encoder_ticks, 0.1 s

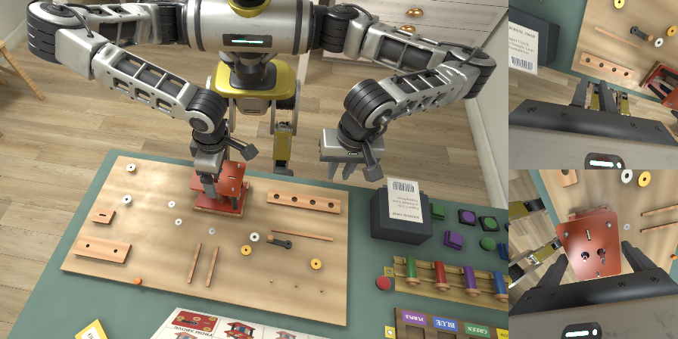R joints 119 21 -114 106 -66 73 -8, 392 -51 138, 0 -1 -100, 99 -12 0, 99. L joints 99 53 -82 111 101 -102 -121, 402 218 184, 0 0 -100, 0 -100 0, 21. Torso joints 342. Base. Camera 758 60 742, -53 -4 -84, -7 100 0
3401,2290,757,3249,1292,2875,1955,99,3176,2656,1111,3311,3192,889,674,21,342,0,0,2048

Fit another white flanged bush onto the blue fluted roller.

3416,2297,768,3245,1308,2894,1951,107,3176,2656,1111,3312,3192,889,675,21,342,0,0,2048
